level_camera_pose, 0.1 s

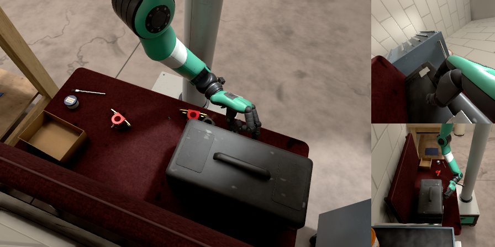R 216 720 351, 26 65 -72, 64 -67 -37, 28, tips 21 25 153, 22 91 155, 9 55 93. Camera 844, 2 88 48, 100 -2 0
R554680338526565428564433463028t500500500i500500500m500500500

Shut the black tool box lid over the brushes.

R556676340526564428564433463050t500482500i500518500m500499500
